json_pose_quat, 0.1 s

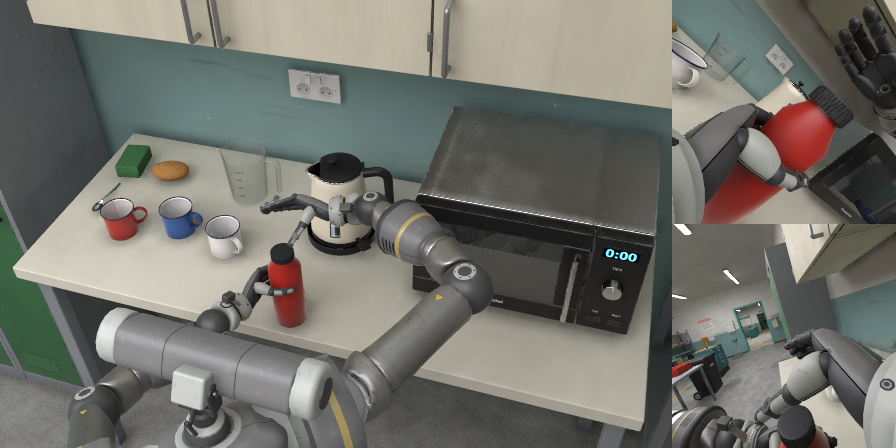R 606 -297 291, -5 92 -38, 92 19 33, 81, tips 13 -11 103, 18 89 104, 3 89 106, -11 90 102, -24 88 85. L 600 -305 136, -30 -95 1, -95 30 -4, 69, tips 13 -1 104, 17 -87 105, 3 -78 106, -11 -79 103, -24 -82 89. Camera -548 60 1368, 68 -29 -67, -43 -90 -5
{"right": {"position": [0.606, -0.297, 0.291], "rotation": [0.327, -0.452, -0.698, -0.449], "gripper": 0.081, "thumb": [0.013, -0.011, 0.103], "index": [0.018, 0.089, 0.104], "middle": [0.003, 0.089, 0.106], "ring": [-0.011, 0.090, 0.102], "little": [-0.024, 0.088, 0.085]}, "left": {"position": [0.600, -0.305, 0.136], "rotation": [0.565, 0.403, -0.577, 0.431], "gripper": 0.069, "thumb": [0.013, -0.001, 0.104], "index": [0.017, -0.087, 0.105], "middle": [0.003, -0.078, 0.106], "ring": [-0.011, -0.079, 0.103], "little": [-0.024, -0.082, 0.089]}}

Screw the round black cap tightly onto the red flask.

{"right": {"position": [0.602, -0.314, 0.272], "rotation": [0.351, -0.487, -0.637, -0.483], "middle": [0.003, 0.090, 0.106]}, "left": {"position": [0.601, -0.301, 0.136], "gripper": 0.081, "thumb": [0.012, 0.011, 0.103], "index": [0.017, -0.089, 0.104], "middle": [0.003, -0.088, 0.105], "ring": [-0.011, -0.089, 0.102], "little": [-0.024, -0.087, 0.086]}}
